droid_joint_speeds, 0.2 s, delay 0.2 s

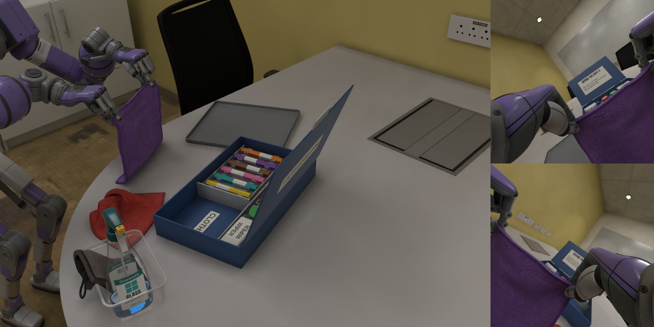R joints 121 38 -92 125 15 -77 88, 583 -25 212, 56 10 -82, 81 15 57, 0, tips 16 38 125, 17 54 126, 6 45 63, -10 43 56. L joints 61 34 -12 130 22 -74 25, 580 182 217, 56 -9 -82, -81 13 -57, 0, tips 15 -38 126, 16 -53 126, 6 -45 63, -10 -43 56. Torso joints 320. Base. Camera 1321 -1018 847, -29 78 -56, 95 32 -4

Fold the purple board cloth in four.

[-0.05, -0.12, -0.16, -0.47, -0.16, 0.37, 0.10, 1.00, 0.000, 0.000, 0.000, 0.000, 0.000, 0.000, 0.000, 0.000, 0.000, 0.000, 0.000, 0.000, 0.03, -0.11, -0.11, -0.45, -0.09, 0.39, -0.12, 1.00, 0.000, 0.000, 0.000, 0.000, 0.000, 0.000, 0.000, 0.000, 0.000, 0.000, 0.000, 0.000, -0.010, 0.000, 0.000, 0.00]
